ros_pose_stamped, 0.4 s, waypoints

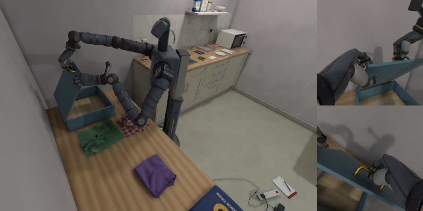R 697 53 1188, -10 -5 -99, 87 48 -11, 0, tips 14 49 122, 21 52 125, 3 46 123, -13 47 121, -27 57 109. L 602 178 1182, 64 -55 -54, -77 -42 -48, 42, tips 15 -18 124, 21 -75 125, 4 -75 125, -12 -76 122, -28 -78 109. Base. Camera 291 1092 1690, -18 -76 -62, -98 16 9
right_pose: {position: {x: 0.6969, y: 0.0526, z: 1.1881}, orientation: {x: -0.506, y: -0.861, z: 0.047, w: 0.033}}
right_gripper: {position: 0.0000}
right_thumb: {thumb_x: 0.0138, thumb_y: 0.0488, thumb_z: 0.1219}
right_index: {index_x: 0.0214, index_y: 0.0518, index_z: 0.1253}
right_middle: {middle_x: 0.0029, middle_y: 0.0457, middle_z: 0.1225}
right_ring: {ring_x: -0.0126, ring_y: 0.0467, ring_z: 0.1214}
right_little: {little_x: -0.0271, little_y: 0.0575, little_z: 0.1095}
left_pose: {position: {x: 0.6017, y: 0.1778, z: 1.1815}, orientation: {x: 0.695, y: -0.536, z: 0.479, w: 0.024}}
left_gripper: {position: 0.0417}
left_thumb: {thumb_x: 0.0152, thumb_y: -0.0184, thumb_z: 0.1240}
left_index: {index_x: 0.0213, index_y: -0.0753, index_z: 0.1251}
left_middle: {middle_x: 0.0040, middle_y: -0.0749, middle_z: 0.1252}
left_ring: {ring_x: -0.0123, ring_y: -0.0759, ring_z: 0.1218}
left_little: {little_x: -0.0276, little_y: -0.0781, little_z: 0.1089}
base: {forward: 0.0000, left: 0.0000, turn_left: 0.000}

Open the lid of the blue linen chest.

right_pose: {position: {x: 0.6945, y: 0.0512, z: 1.1950}, orientation: {x: -0.510, y: -0.859, z: 0.037, w: 0.023}}
right_thumb: {thumb_x: 0.0238, thumb_y: 0.0819, thumb_z: 0.1009}
right_index: {index_x: 0.0184, index_y: 0.0213, index_z: 0.1074}
right_middle: {middle_x: 0.0045, middle_y: 0.0397, middle_z: 0.1188}
right_ring: {ring_x: -0.0119, ring_y: 0.0451, ring_z: 0.1209}
right_little: {little_x: -0.0252, little_y: 0.0527, little_z: 0.1078}
left_pose: {position: {x: 0.5958, y: 0.1787, z: 1.1835}, orientation: {x: 0.697, y: -0.535, z: 0.477, w: 0.027}}
left_gripper: {position: 0.0418}
left_thumb: {thumb_x: 0.0153, thumb_y: -0.0181, thumb_z: 0.1240}
left_middle: {middle_x: 0.0040, middle_y: -0.0750, middle_z: 0.1252}
left_ring: {ring_x: -0.0123, ring_y: -0.0757, ring_z: 0.1218}
left_little: {little_x: -0.0276, little_y: -0.0780, little_z: 0.1089}
